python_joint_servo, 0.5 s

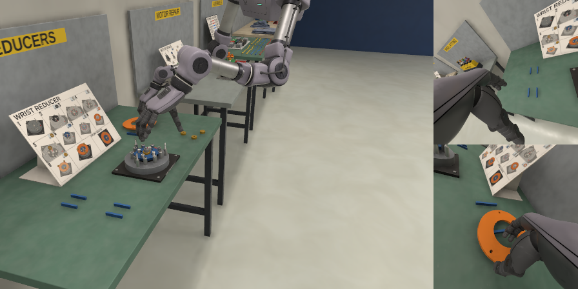R joints 7 11 68 27 -46 -19, 474 -334 49, -10 7 -99, 98 16 -8, 54, tips 15 13 124, 24 82 125, 5 82 125, -11 40 66, -27 38 59. L joints 22 23 86 23 -72 -2, 593 425 300, 0 0 -100, -100 0 0, 96, tips 15 12 123, 26 -105 124, 5 -106 125, -16 -106 122, -40 -102 103. Torso joints 732. Base. Camera 776 1254 692, -36 -81 -46, -92 39 3
right.servo_j([0.121, 0.197, 1.187, 0.467, -0.797, -0.338])
right.gripper.move(0.054)
right.move_thumb(0.015, 0.013, 0.124)
right.move_index(0.024, 0.082, 0.125)
right.move_middle(0.005, 0.082, 0.125)
right.move_ring(-0.011, 0.040, 0.066)
right.move_little(-0.027, 0.038, 0.059)
left.servo_j([0.390, 0.401, 1.505, 0.409, -1.254, -0.027])
left.gripper.move(0.096)
left.move_thumb(0.015, 0.012, 0.123)
left.move_index(0.026, -0.105, 0.124)
left.move_middle(0.005, -0.106, 0.125)
left.move_ring(-0.016, -0.106, 0.122)
left.move_little(-0.040, -0.102, 0.103)
torso.move(0.732)
base.move(0.000, 0.000, 0.000)

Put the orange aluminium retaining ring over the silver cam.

right.servo_j([0.184, 0.183, 1.020, 0.500, -0.716, -0.419])
right.gripper.move(0.056)
right.move_thumb(0.015, 0.011, 0.124)
right.move_ring(-0.011, 0.040, 0.067)
